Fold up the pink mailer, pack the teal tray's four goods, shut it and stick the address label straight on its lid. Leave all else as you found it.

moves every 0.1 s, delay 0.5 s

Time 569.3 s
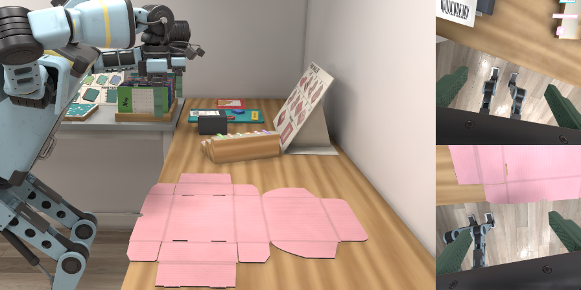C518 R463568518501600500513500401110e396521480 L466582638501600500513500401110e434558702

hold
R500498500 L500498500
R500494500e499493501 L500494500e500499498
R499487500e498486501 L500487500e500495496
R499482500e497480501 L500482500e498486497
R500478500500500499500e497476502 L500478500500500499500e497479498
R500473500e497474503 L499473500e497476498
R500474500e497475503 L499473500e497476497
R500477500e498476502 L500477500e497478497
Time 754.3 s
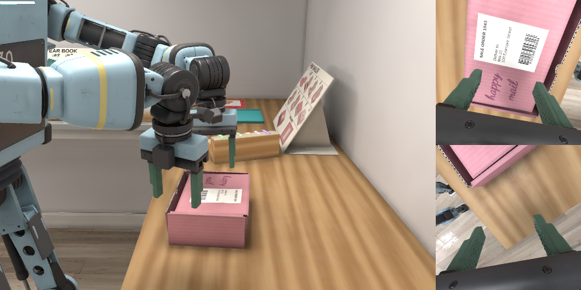C518 R481589434502599514590504456071e414530385 L497593492507600499401507511074e455539562

R494494498 L493490541e488492541
R496496499 L495494526500500499500
R499499499
hold
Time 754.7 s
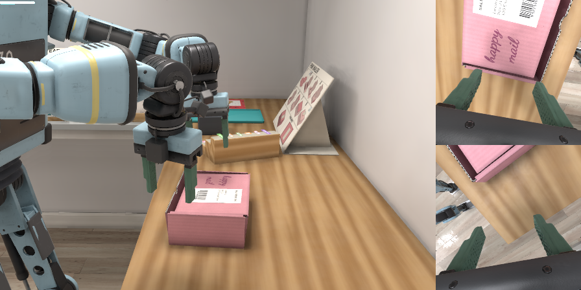C518 R478586432502599514590504456071e412528382 L495588512511599498401511511074e453538584

hold
hold
hold
L500499500
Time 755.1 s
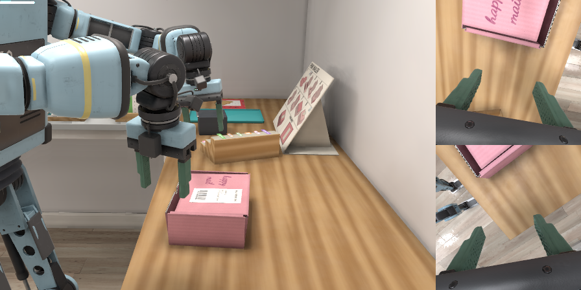C518 R476584432502599514590504456071e411527381 L492584526514599498402514511074e450536596

L500499500
hold
hold
hold
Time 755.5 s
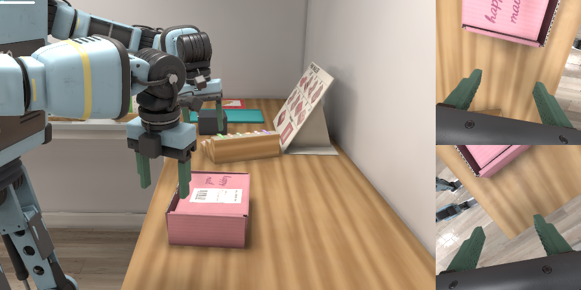C518 R476584432502599514590505456071e411527381 L493584526514599498402514511074e450536595

hold
hold
hold
hold
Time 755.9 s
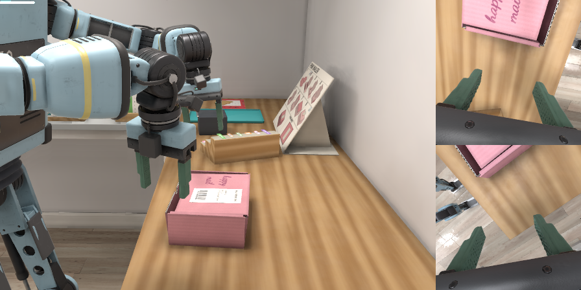C518 R476584432502599514590505456071e411527381 L493584526514599498402514511074e450536595

hold
hold
hold
hold
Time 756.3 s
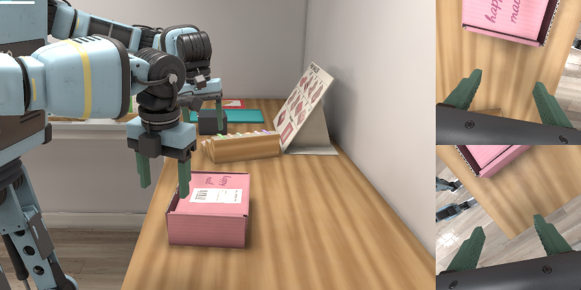C518 R476584432502599514590505456071e411527381 L493584526514599498402514511074e450536595

hold
